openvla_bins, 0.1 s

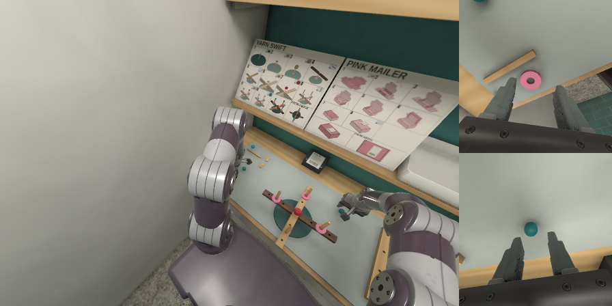R 571 271 756, 21 46 86, -73 -52 45, 38. L -2 141 854, -15 67 73, 10 75 -66, 58. Base. Camera 813, 0 -66 -75

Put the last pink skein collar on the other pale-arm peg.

128 128 128 128 128 128 104 124 129 131 128 122 121 157 128 128 128
